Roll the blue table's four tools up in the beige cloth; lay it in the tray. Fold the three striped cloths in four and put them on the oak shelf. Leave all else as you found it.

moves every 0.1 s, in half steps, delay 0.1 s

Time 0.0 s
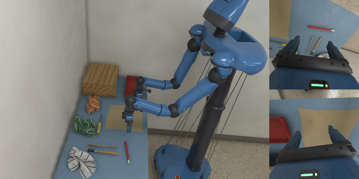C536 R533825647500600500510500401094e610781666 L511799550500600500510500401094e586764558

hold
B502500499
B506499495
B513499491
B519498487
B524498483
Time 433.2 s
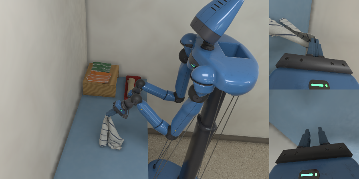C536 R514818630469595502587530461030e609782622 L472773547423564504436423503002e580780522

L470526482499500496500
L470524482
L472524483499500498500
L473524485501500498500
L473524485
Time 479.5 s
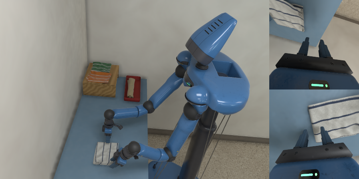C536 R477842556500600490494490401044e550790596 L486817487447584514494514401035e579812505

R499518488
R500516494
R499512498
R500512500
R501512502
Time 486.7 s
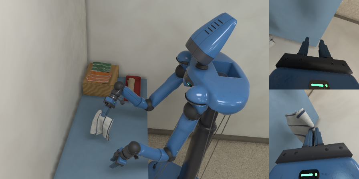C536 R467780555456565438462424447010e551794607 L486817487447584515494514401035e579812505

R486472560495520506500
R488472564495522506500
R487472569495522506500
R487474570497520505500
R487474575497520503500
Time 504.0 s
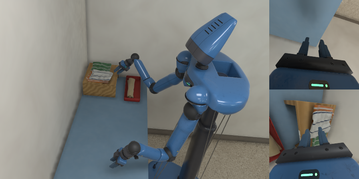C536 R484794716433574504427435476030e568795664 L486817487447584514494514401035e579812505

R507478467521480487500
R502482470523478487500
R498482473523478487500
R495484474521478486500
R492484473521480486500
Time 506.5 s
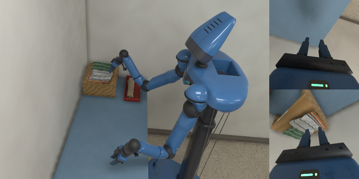C536 R473780704456586524453500412030e549787668 L487817498447584515494514401035e579812520

B500449500
B500452500
B500458500
R500496492502500499500 B500467500
B500478500
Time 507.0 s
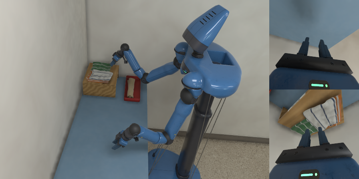C536 R475781732456587523453499412030e551787693 L488817526447584514494513401035e581812545

B500490499
hold
hold
hold
hold
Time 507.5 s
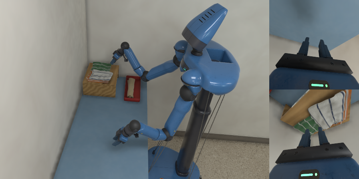C536 R475781736456587524452500412030e551787696 L488817530447584515494514401035e581812548

hold
R468508497500498500500 B500500500
R433514484500494500496
R422516475501494502500
R424516476501494502494
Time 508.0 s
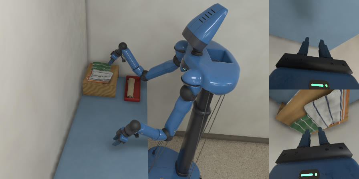C536 R468783735456587523454500411030e548784694 L489817530447584514494513401035e581812547

R430520481501494502500
R435520486501494502500
R438522487501494502500
R440524486501494502500
R444524485
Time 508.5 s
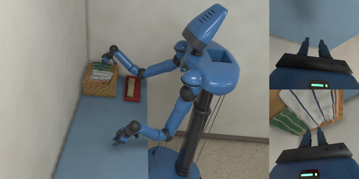C536 R448788729454586521459500409024e540777691 L488817530447584515494514401035e581812547

R447526484501498502500
R450528487
R451530489500498500500
R455532490500496500500
R457534490
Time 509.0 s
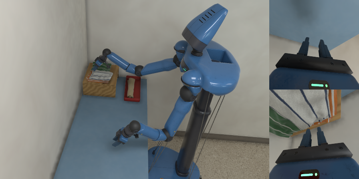C536 R434796726453586520462500408024e534769690 L488817529447584515494514401035e581812547

R460536491
R464532492501498502500
R480520495
hold
hold
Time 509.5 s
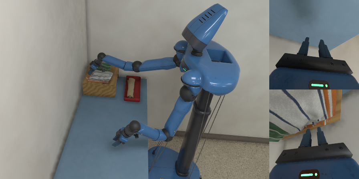C536 R424805724452586519464500407024e529759689 L488817529447584515494514401035e581812547

hold
R502506491
R502514485498498499500
R502516487
R501512496500500500500
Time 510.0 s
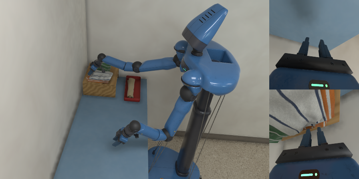C536 R424806722452586518464499407024e529760688 L488817530447584515494514401035e581812547

R501512498
R502510499
R502506499
hold
hold
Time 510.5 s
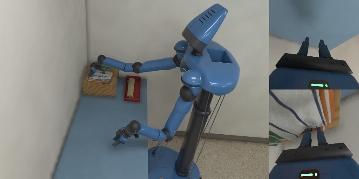C536 R425809721452586518464499407024e529761688 L488817530447584515494514401035e581812547

R500498500500500500493
hold
R500500500
hold
hold
R500498500500500500494
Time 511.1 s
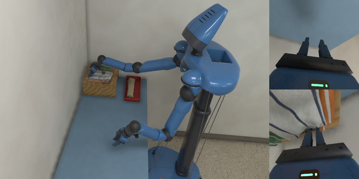C536 R425809721452586518464499407017e529761688 L488817530447584515494514401035e581812547

hold
hold
R502500499500500500497
hold
hold
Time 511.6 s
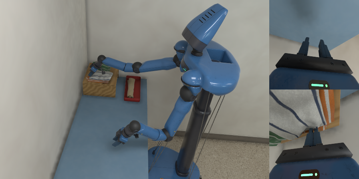C536 R425809721452586518464500407005e529761688 L488817530447584515494514401035e581812547

hold
R500500500500500500497
hold
hold
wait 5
R500498494504498499500
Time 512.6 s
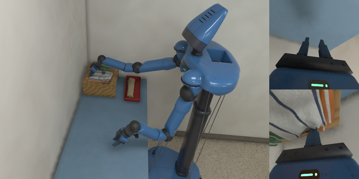C536 R425809721452586518464499407002e529761688 L488817530447584515494514401035e581812547

R497496490506498498500
R497496488506498498500
R497496488506498498500
R499498488508498498500
R499498488510496497500
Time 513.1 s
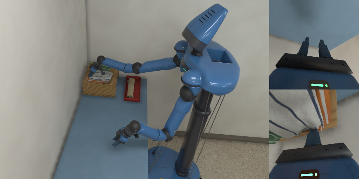C536 R424809719453586521466505406002e529761685 L488817529447584515494514401035e581812547

R499498488510496497500
R499498488510498497500
R500500487512498497500
R500500485511496495500
R498498486510496497500
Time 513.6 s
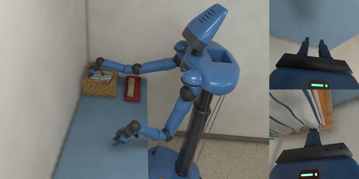C536 R424809715455585528469514406002e528762682 L488817530447584515494514401035e581812547

R499498488508496498500
R500500492506498498500
hold
hold
hold
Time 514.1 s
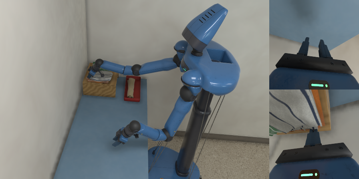C536 R423808713456584532471521406002e528762679 L488817529447584515494514401035e581812547

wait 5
R500498500500500500510
R500498500500500500506
R499500498500500500509
hold
R499498498500500500504
hold
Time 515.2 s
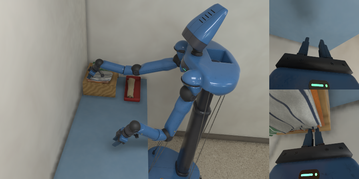C536 R423809713456584532471520406009e527761679 L488817530447584515494514401035e581812547

hold
R499494498
R497484497
R496476495501500502500
R496474495501500504512
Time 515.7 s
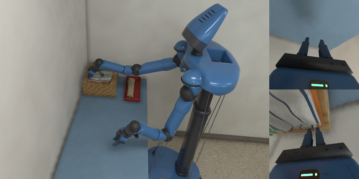C536 R422806712456584532471520406016e527761679 L488817530447584515494514401035e581812547

R502470499499500504500
R510460505495502506523
R524452512493504506500
R536446516495504506532
R543444519495504506500
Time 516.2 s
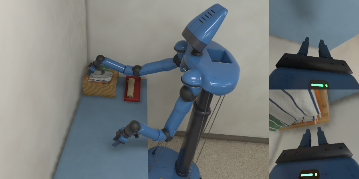C536 R425797713452583530469517406033e529765680 L488817529447584515494514401035e581812547

R545446520493504506510 L502500499500500500509
R548450521495504506500
R549456523497504505508 L500498500500500500519
R550460523496506507500
R555460523496506507507 L500500500500500500518
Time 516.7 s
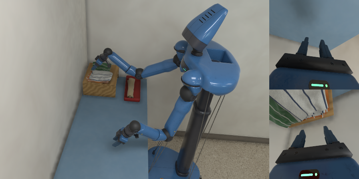C536 R439781719448581529464510407065e537775684 L488817529448584515494514401053e581812547

R560462526497506505500
R564464527498506507507 L500500500500500500510
R567466528498506507500
R569466530497506505508 L500498500500500500510
R574468532497506505500
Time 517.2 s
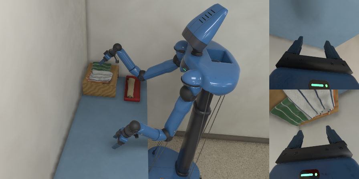C536 R454772725444578529459505409079e542781688 L488817529448584515494514401074e581812547

R579472533498506507507 L502498499500500500509
R583472534498506507500
R585474535497506505500
R564482527497504503500 L500500500
R529494512
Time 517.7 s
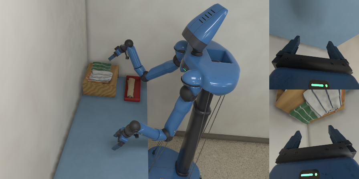C536 R478763735441575531454500411094e552787696 L488817529448584515494514401094e581812547

R503500503500502500500
hold
hold
hold
L502498501
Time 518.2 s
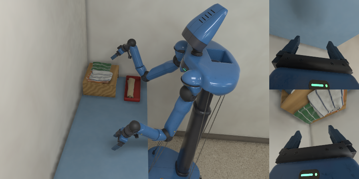C536 R479763736441575531453500412094e552787696 L488817529448584515494514401094e581812547

hold
hold
hold
hold
hold
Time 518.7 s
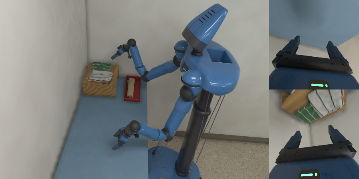C536 R480763736441575531453500412094e552787696 L488817530448584515494514401094e581812547

hold
hold
hold
hold
hold
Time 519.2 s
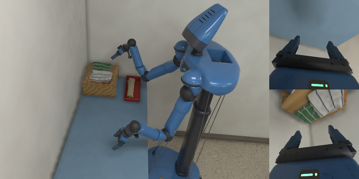C536 R480763736441575531453500412094e552787696 L488817530448584515494514401094e581812547

hold
hold
hold
hold
hold
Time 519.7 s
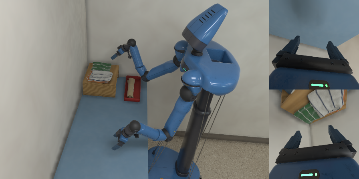C536 R480763736441575531453500412094e552787696 L488817530448584515494514401094e581812547

done
